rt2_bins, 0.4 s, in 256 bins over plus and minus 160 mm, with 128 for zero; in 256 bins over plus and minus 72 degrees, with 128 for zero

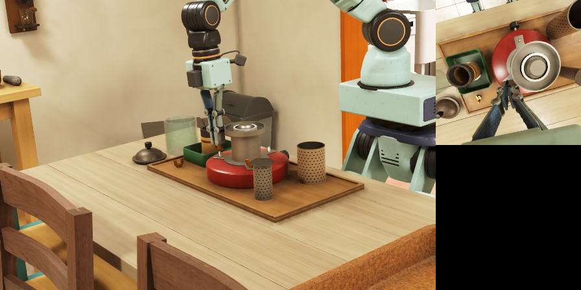R 560 -60 99, -3 7 -100, 2 100 7, 3. Base. Camera 1494 1187 547, -57 -77 -29, -79 61 -7

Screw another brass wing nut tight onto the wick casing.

0 128 128 121 128 128 128 255 128 128 128
